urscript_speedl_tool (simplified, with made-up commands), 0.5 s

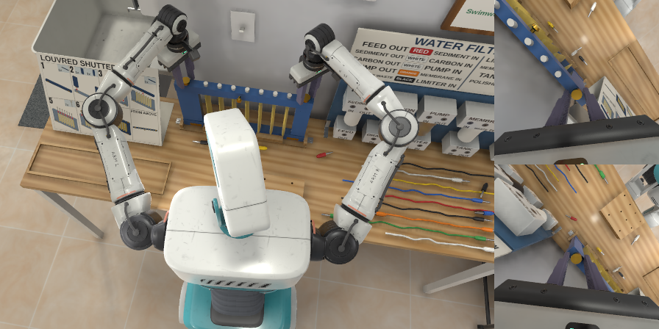R 189 1052 724, 0 100 1, -84 1 -55, 36. L -192 1052 788, 0 100 1, -66 1 -75, 35. Base. Camera 2106, 0 91 42, 100 0 0

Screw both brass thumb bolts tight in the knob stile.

right: speedl(in_tool([0.001, 0.000, 0.000, 0.01, 0.00, -1.96]), a=5)
right: rq_move(182)
left: speedl(in_tool([0.000, 0.001, 0.001, 0.00, 0.01, -1.79]), a=5)
left: rq_move(184)
set_base([0.000, 0.000, 0.000])
